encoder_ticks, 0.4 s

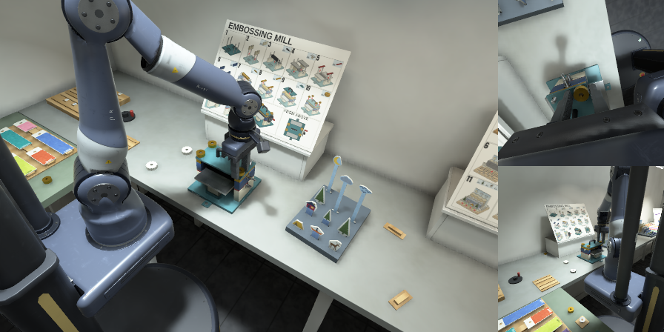R joints 35 17 107 0 56 57, 339 -193 115, 0 0 -100, -100 4 0, 35. Torso joints 454. Base. Camera -202 -535 702, 65 38 -66, 54 -84 5
2444,2244,3267,2050,2681,2699,35,454,0,0,2048

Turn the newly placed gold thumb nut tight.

2442,2246,3265,2048,2683,2117,35,454,0,0,2048
